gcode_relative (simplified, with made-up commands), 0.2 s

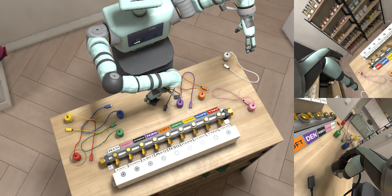R 388 -76 88, 0 0 -100, -11 -99 0, 28, tips 13 17 104, 21 57 105, 5 58 105. L 442 290 490, 0 0 -100, -100 0 0, 81, tips 13 10 103, 18 -89 104, 3 -90 105. Base. Camera 970 -275 1572, -38 11 -92, 37 93 -4

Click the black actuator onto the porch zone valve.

T1 G91 G1 X17.0 Y-11.0 Z34.2 A0.0 B-0.1 C0.5 S12.7
T1 M100 (thumb) 1.1 5.0 -3.0
T1 M100 (index) -1.5 -3.4 -1.3
T1 M100 (middle) -0.2 -3.1 -2.0
